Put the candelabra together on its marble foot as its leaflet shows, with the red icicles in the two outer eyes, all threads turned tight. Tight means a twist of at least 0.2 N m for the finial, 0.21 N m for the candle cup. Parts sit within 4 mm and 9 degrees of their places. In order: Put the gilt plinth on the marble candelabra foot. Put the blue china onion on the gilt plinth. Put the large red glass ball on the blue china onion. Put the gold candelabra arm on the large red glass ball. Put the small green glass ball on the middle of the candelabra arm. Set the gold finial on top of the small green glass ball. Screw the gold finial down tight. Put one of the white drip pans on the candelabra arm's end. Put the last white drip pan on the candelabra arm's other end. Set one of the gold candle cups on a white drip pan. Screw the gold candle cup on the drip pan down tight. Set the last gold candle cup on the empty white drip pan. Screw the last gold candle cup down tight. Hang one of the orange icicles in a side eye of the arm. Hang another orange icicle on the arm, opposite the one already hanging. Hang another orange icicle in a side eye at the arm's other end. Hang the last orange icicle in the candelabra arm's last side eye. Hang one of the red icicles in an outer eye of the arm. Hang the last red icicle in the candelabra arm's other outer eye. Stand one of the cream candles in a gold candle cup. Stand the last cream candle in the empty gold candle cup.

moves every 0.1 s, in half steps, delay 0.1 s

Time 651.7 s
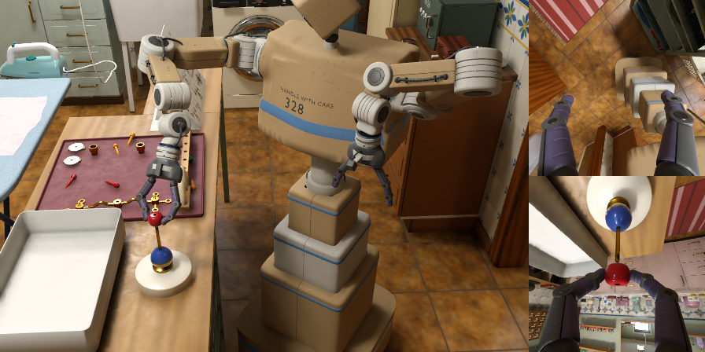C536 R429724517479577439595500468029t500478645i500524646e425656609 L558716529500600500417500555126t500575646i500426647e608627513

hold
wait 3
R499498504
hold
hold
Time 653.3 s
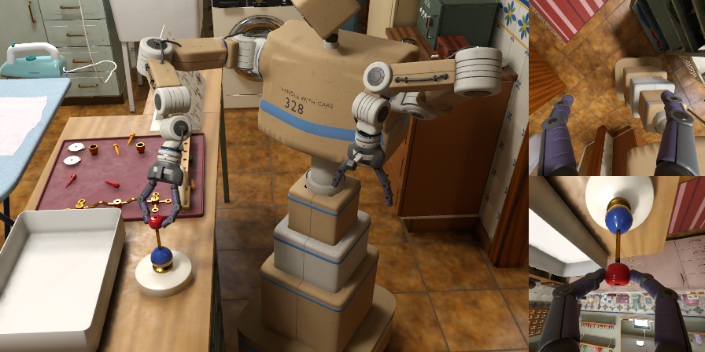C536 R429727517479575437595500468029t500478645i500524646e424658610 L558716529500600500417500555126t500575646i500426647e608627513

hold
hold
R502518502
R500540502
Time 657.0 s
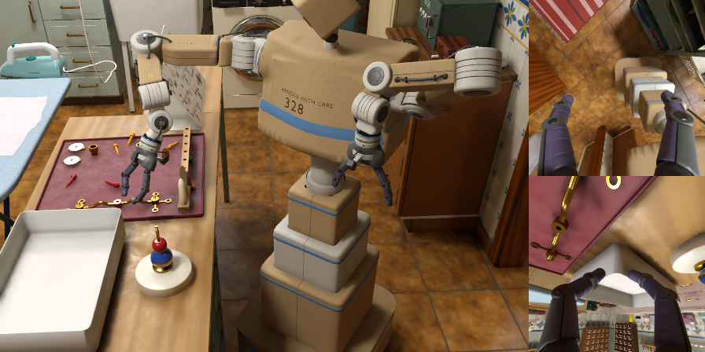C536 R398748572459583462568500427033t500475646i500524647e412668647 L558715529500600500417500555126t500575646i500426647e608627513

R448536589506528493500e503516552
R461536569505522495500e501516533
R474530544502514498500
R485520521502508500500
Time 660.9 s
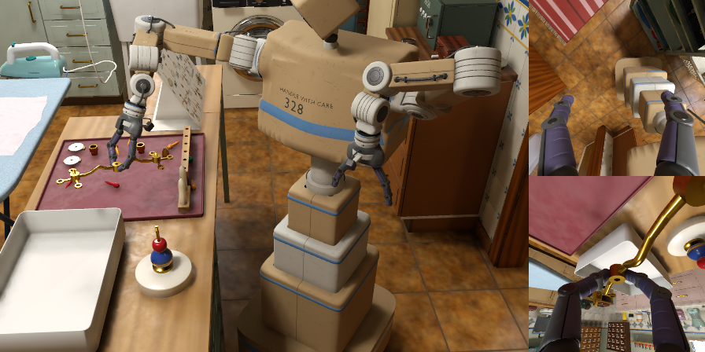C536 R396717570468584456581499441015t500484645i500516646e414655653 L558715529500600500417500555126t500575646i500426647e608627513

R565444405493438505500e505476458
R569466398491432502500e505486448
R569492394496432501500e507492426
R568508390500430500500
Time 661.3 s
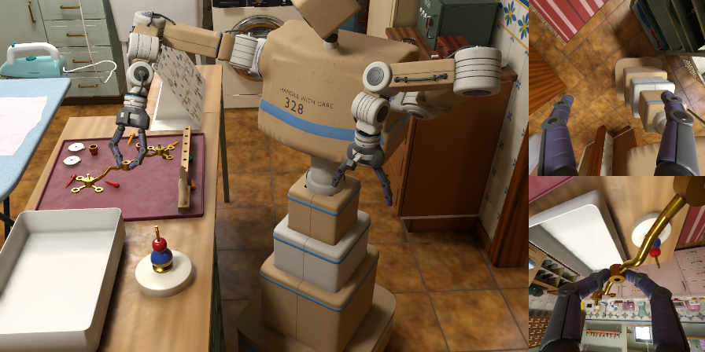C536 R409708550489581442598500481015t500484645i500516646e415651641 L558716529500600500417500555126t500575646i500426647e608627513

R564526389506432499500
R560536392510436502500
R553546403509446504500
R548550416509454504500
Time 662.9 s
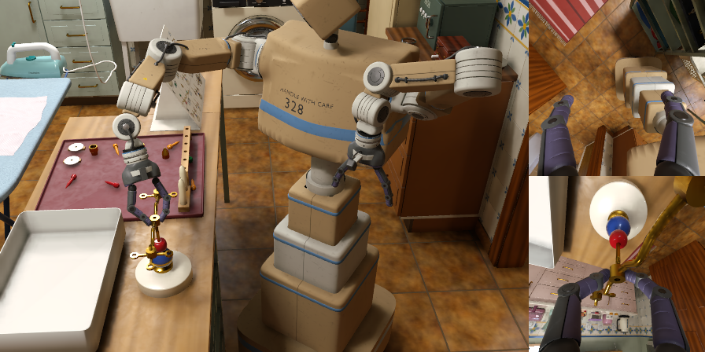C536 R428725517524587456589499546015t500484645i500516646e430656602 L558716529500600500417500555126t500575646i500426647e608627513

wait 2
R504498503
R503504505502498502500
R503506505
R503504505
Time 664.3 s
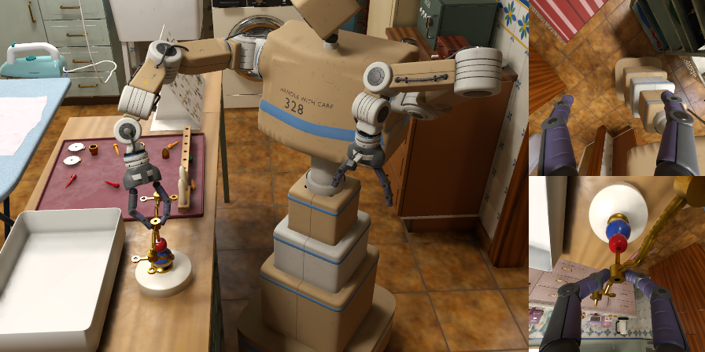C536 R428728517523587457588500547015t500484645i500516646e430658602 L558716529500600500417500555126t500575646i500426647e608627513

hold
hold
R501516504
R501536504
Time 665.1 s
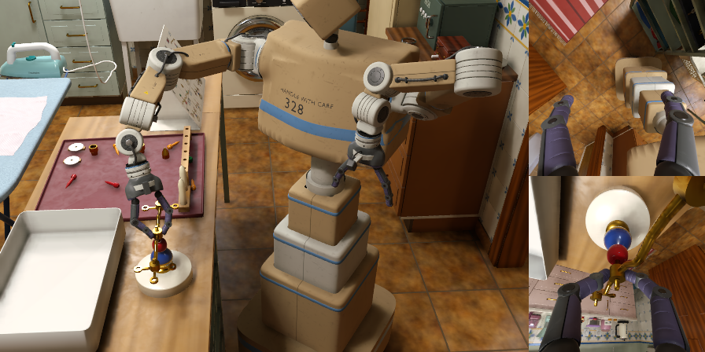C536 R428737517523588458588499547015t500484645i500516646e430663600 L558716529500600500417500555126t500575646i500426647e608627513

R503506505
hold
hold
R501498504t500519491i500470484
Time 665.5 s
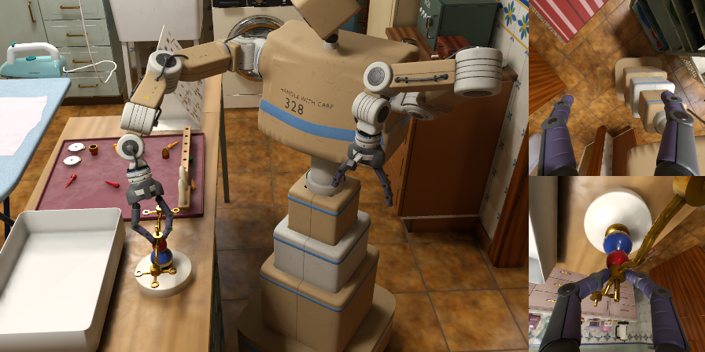C536 R428739517523588458588500547015t500484645i500516646e430664600 L558716529500600500417500555126t500575646i500426647e608627513

Rt500507498i500489496
Rt500499500i500501500
Rt500497500i500503500
Rt500495500i500505500
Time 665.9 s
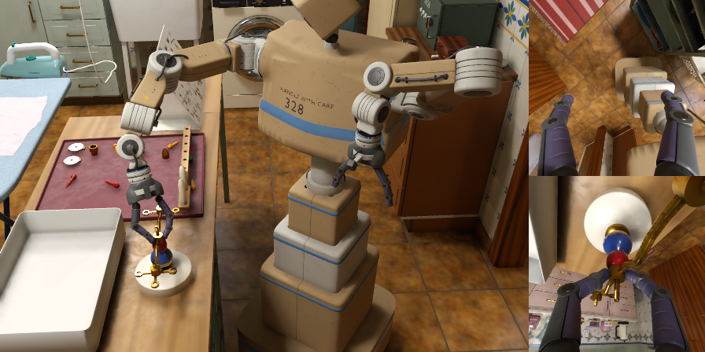C536 R428739517523588458588500547019t500482646i500518647e430664600 L558716529500600500417500555126t500575646i500426647e608627513

Rt500493500i500507500
hold
Ri500503500
R504494503
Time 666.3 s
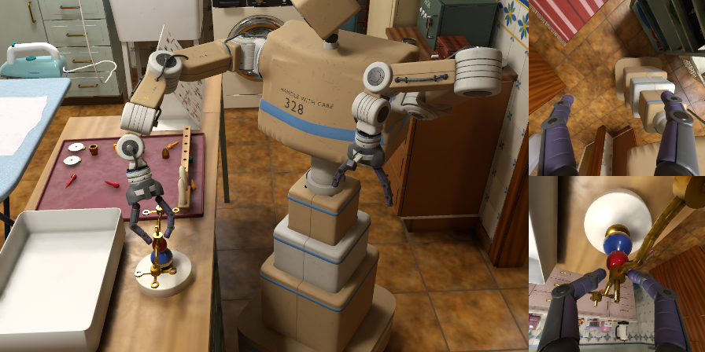C536 R428739517523588458588500547033t500475646i500525647e430664600 L558716529500600500417500555126t500575646i500426647e608627513

R501480506
R498462510t500498500i500502500
R497442516
R495426515
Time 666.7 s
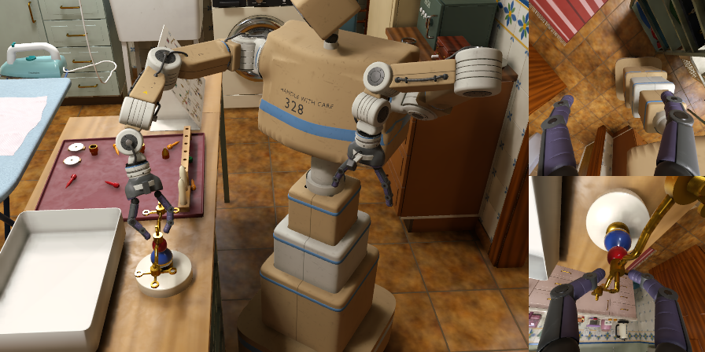C536 R427732518523587457588500547035t500474646i500526647e429660602 L558716529500600500417500555126t500575646i500426647e608627513

R498420512
R500428508
R503442505500500500500
R504462503
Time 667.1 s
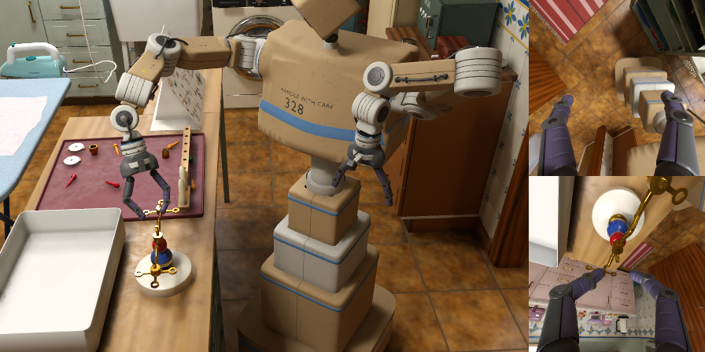C536 R427719520523587457588500547037t500473646i500526647e430653604 L558716529500600500417500555126t500575646i500426647e608627513

R502478502
hold
hold
hold
B500503498
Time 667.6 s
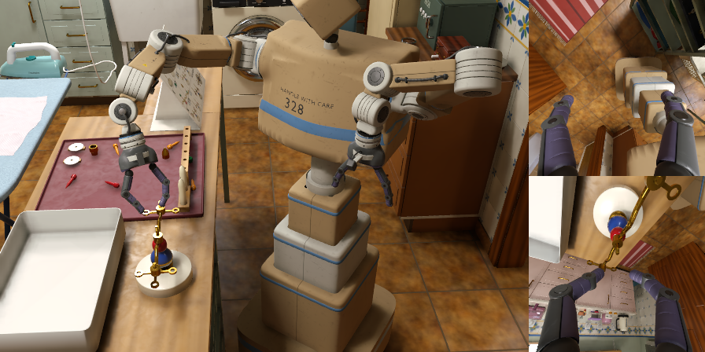C536 R427716520523588457588500547037t500473646i500526647e431651603 L558716529500600500417500555126t500575646i500426647e608627513

B501511492
B501523484
B502535476
B503546468
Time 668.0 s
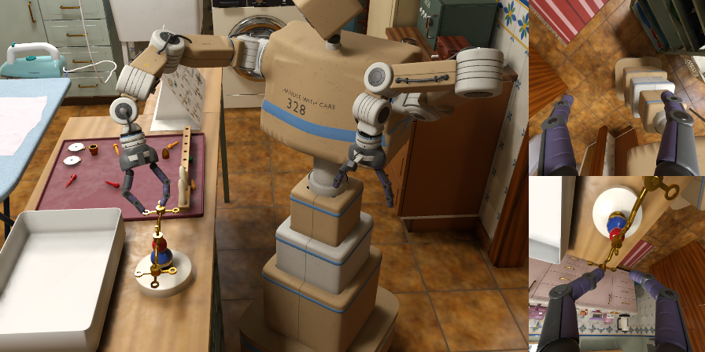C536 R427716520522587457589500545037t500473646i500526647e434651603 L559715526500600500418500557126t500575646i500426647e609627509

B504555462
B505561458
B506566454
B506566454
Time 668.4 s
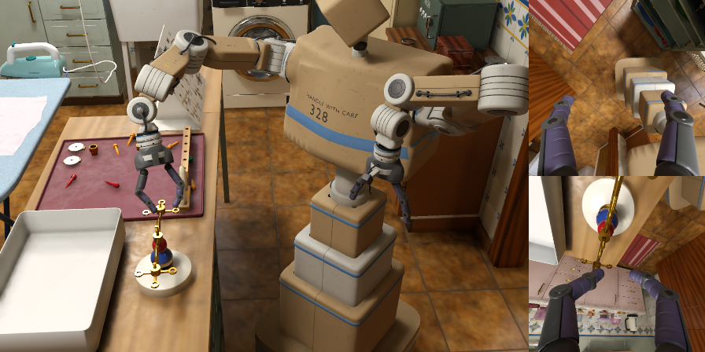C536 R436716519517587455594500535037t500473646i500526647e451651601 L567715511500600500424500566126t500575646i500426647e615627489

B506567453
B505563457
B504557461
B504550465
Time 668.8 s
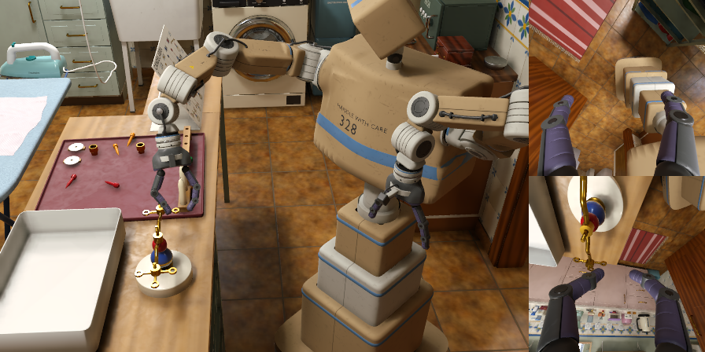C536 R446716516511588453598500521037t500473646i500526647e475651595 L575716489500600500435500576126t500575646i500426647e619627459

B503539473
B501527481
B500515490
hold
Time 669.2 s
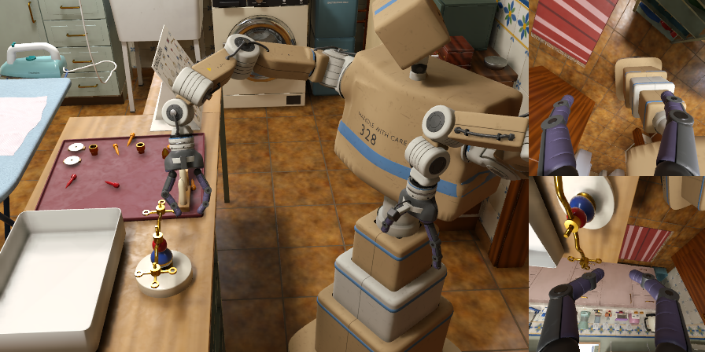C536 R451716514507588452599500515037t500473646i500526647e483651593 L578716479500600500440500580126t500575646i500426647e619627448

hold
hold
hold
hold
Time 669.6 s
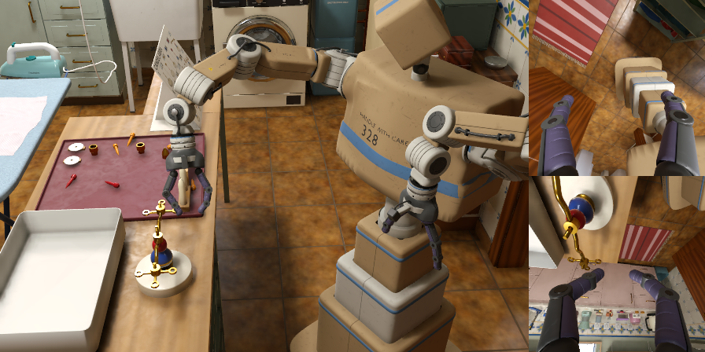C536 R451716515507587452599500514037t500473646i500526647e484651592 L578715479500600500441500580126t500575646i500426647e620627447

hold
hold
R503506524498506500500
R507514548494512499500
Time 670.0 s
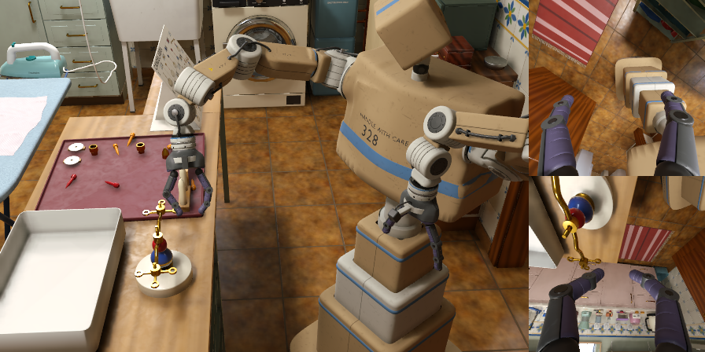C536 R451716514507588452599500514037t500473646i500526647e484651592 L578716478500600500440500580126t500575646i500426647e620627447

R507522578490518499500
R508528600488524500500
R510534616488530500500
R511538620488534500500
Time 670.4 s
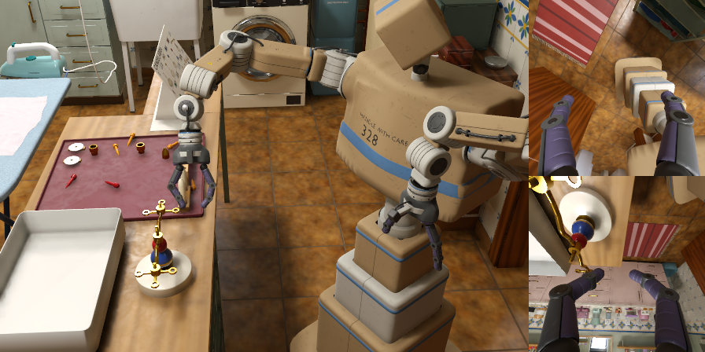C536 R452721531499584445600501499037t500473646i500526647e478658623 L578715479500600500440500580126t500575646i500426647e620627447

R511542620488534500500
R508542618488534502500
R506542616490536501500
R506542616492538501500
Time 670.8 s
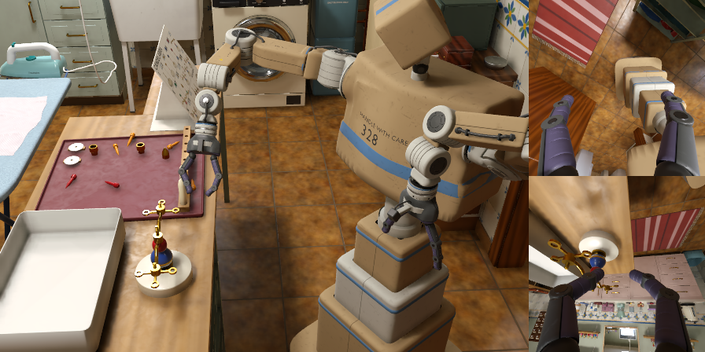C536 R453729553485579441597501476037t500473646i500526647e483666646 L578715479500600500440500580126t500575646i500426647e620627447

R506544616492538503500
R504546615494540503500
R500546615494542503500
R498544613496542503500
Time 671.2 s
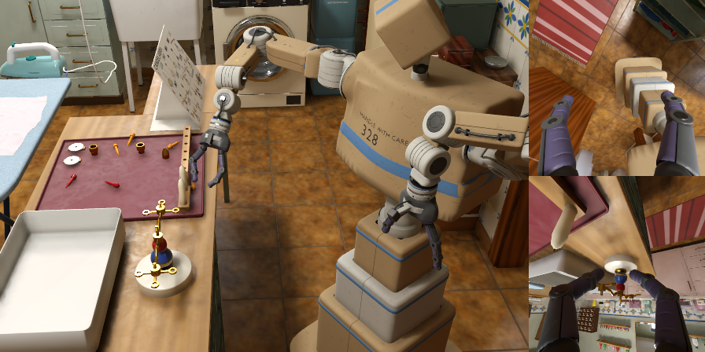C536 R453740580465575444585500447037t500473646i500526647e501674671 L578715479500600500440500580126t500575646i500426647e620627447

R498542615496542503500e576512556
R496540616498542502500e574512550
R492534614498540502500
R488530617500538502500
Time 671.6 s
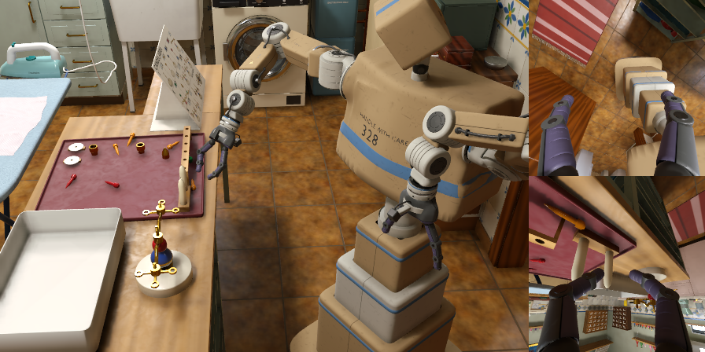C536 R451749605448573456565500424037t500473646i500526647e516676681 L578715479500600500440500580126t500575646i500426647e619627447

R486528619502538500500
R484524617502536498500
R482520618502534498500e538504513
R478518618503534495500e528504510
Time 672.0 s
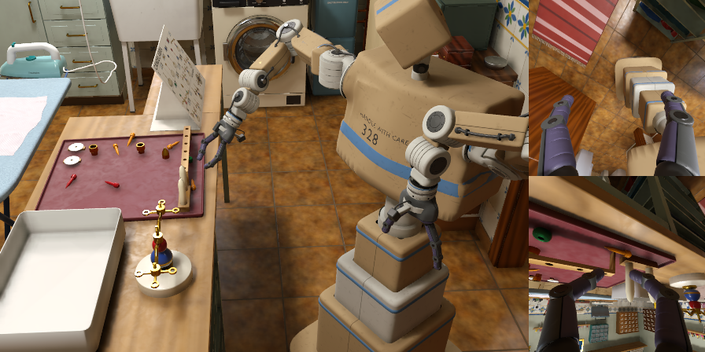C536 R448754627440574469546500411037t500473646i500526647e524675684 L578715479500600500440500580126t500575646i500426647e619627447

R477516608503532495500e515506504
R477516592501526496500
R481518563502518498500
R483516539502512500500
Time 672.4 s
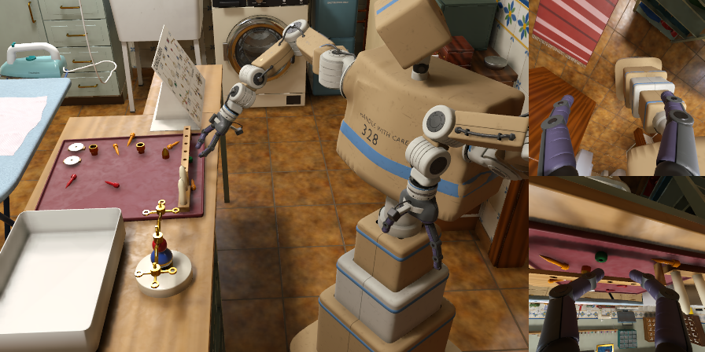C536 R442759652437576484524499403037t500473646i500526647e528676686 L578715479500600500440500580126t500575646i500426647e619627447

R490508516502506500500
R499500504
hold
hold
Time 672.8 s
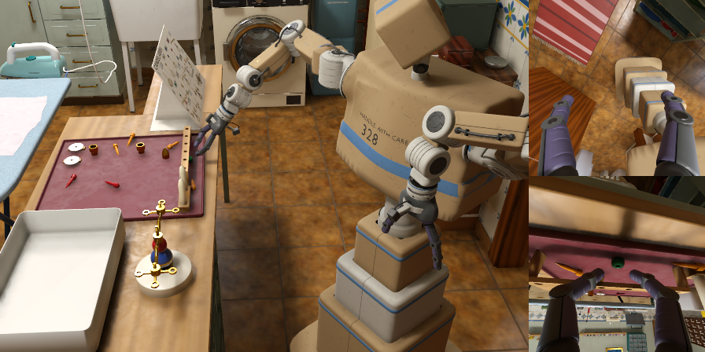C536 R440762655437577487520500402037t500473646i500526647e526676685 L578715479500600500440500580126t500575646i500426647e619627447

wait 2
R504496497
R503496495
hold
R502496498
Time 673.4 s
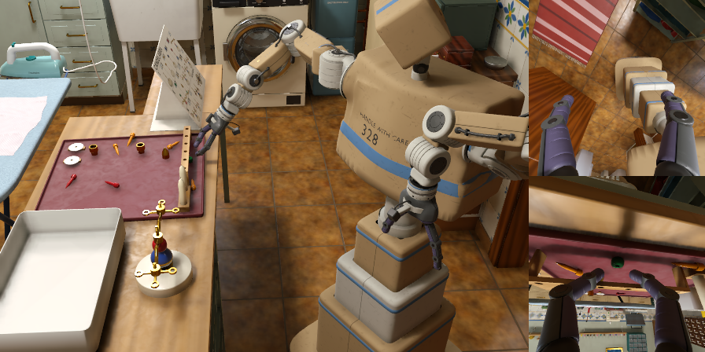C536 R440762655437577487520500402037t500473646i500526647e526676685 L578715479500600500440500580126t500575646i500426647e619627447

hold
hold
R492510497
R479524495
R473530494
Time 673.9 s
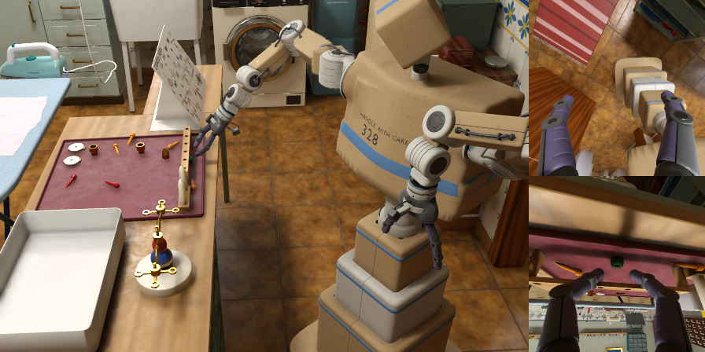C536 R439763654437577487520500402037t500473646i500526647e525676685 L578715479500600500440500580126t500575646i500426647e619627447

R475528495e448496477
R481522495e455494478
R489514495e467496482
R496504499
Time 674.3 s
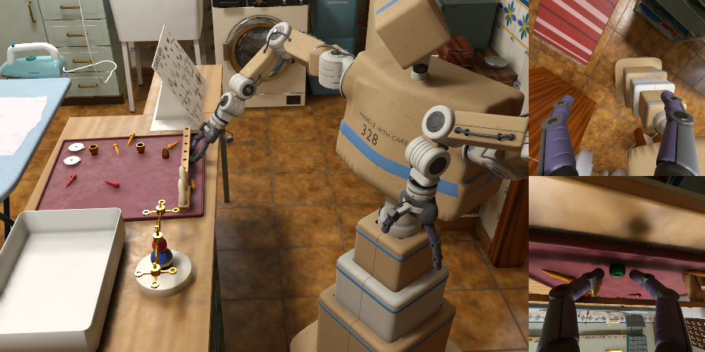C536 R433769653437577487520500402037t500473646i500526647e515676680 L577715479500600500440500580126t500575646i500426647e620627447

hold
hold
Rt500504500i500495500
hold
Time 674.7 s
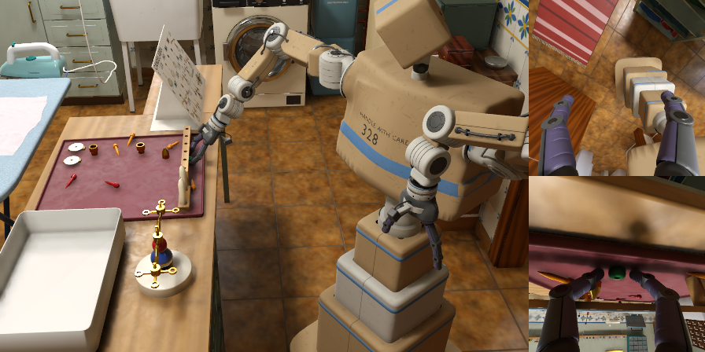C536 R433770653437577487520500402037t500473646i500526647e513676679 L578715479500600500440500580126t500575646i500426647e619627447

Rt500504500i500495500
Rt500504500i500495500
Rt500504500i500495500
Rt500504500i500495500
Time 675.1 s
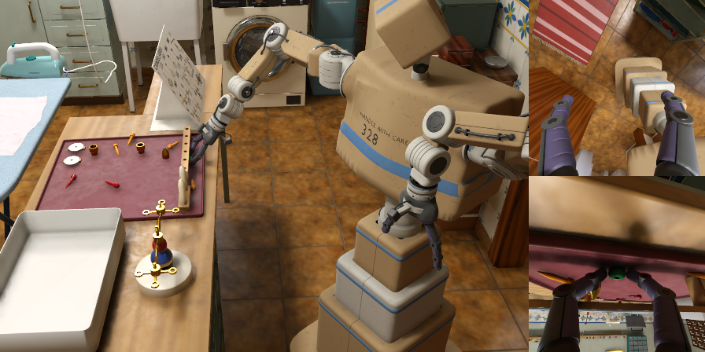C536 R433770653437577487520500402026t500479646i500521647e513676679 L578715479500600500440500580126t500575646i500426647e619627447

Rt500504501i500495500
Rt500501500i500496499
Rt500506498i500489496
Rt500511495i500481492
Rt500508497i500487495
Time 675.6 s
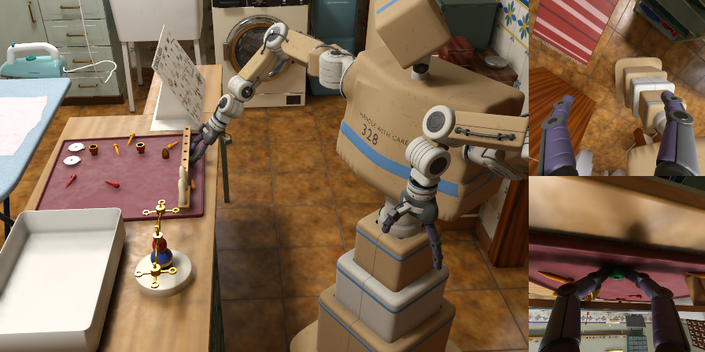C536 R433770653437577487520500402021t500481646i500518647e513676679 L578715479500600500440500580126t500575646i500426647e619627447

Rt500506498i500490497
hold
hold
R518494499
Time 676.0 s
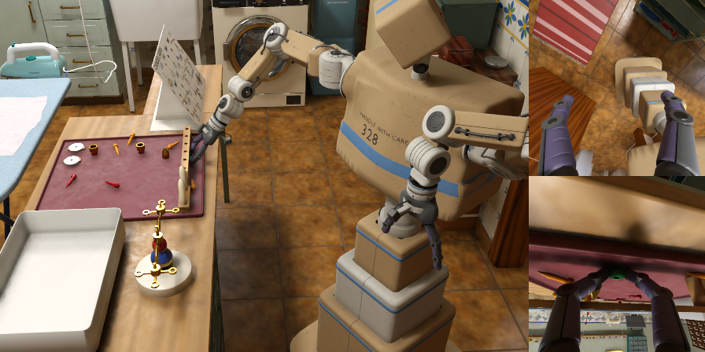C536 R433770653437577487520500402020t500481646i500518646e513676679 L578715479500600500440500580126t500575646i500426647e619627447

R534488499e520490513
R540468494500498500500e535486519
R538448481500494498500e542484522
R532434451499484496500t500508497i500488495
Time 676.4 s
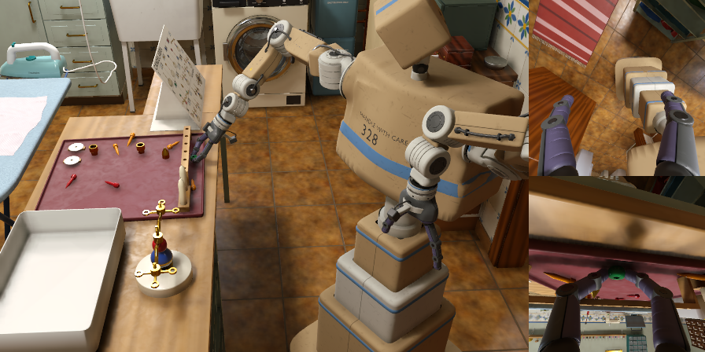C536 R439766652437577487521500402020t500481646i500518647e520673683 L578715479500600500440500580126t500575646i500426647e620627447

R529430421501474494500t500510496i500485494
R526432399501474496500t500511495i500483493
R521440390502480498500t500513495i500481492
R516448383500484498500t500514494i500479491
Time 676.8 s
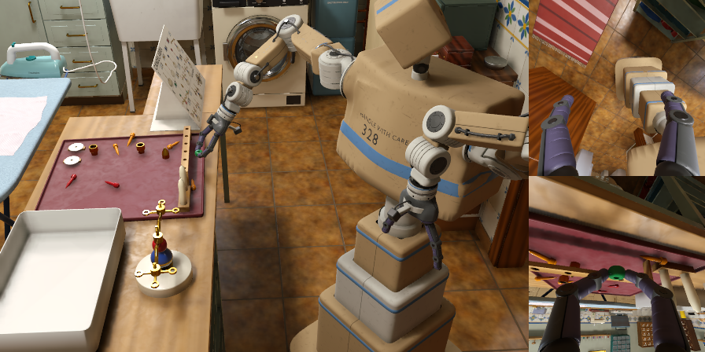C536 R444755638442579479534500406019t500481645i500517646e522671684 L578715479500600500440500580126t500575646i500426647e619627447

R512456381498490500500t500515494i500478490
R509460378499494504500
R507464378499496504500t500510496i500485494
R503466380497498505500t500505498i500491497
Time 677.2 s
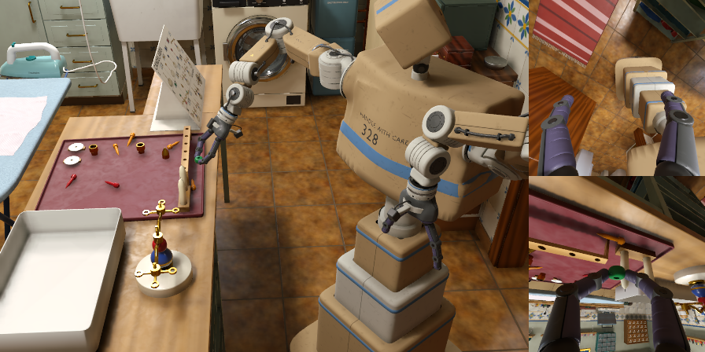C536 R446745611443578474542500409019t500482645i500517646e507672675 L578715479500600500440500580126t500575646i500426647e619627447

R499466377497498505500t500506498i500490497
R495466378499496504500i500491497
R491464376500494502500i500490497e412492387
R487464379500492502500i500491497e427484385
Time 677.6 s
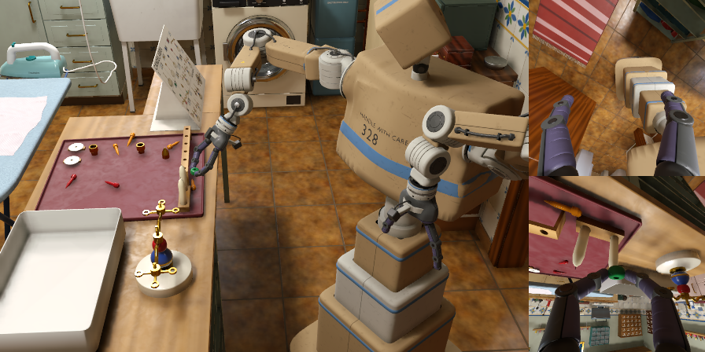C536 R445739589441576471543500410020t500481645i500517646e492674662 L578715479500600500440500580126t500575646i500426647e619627447

R483462381500490502500e444480389
R482464385500488500500
R477462382500488500500
R475464382500486500500i500490497
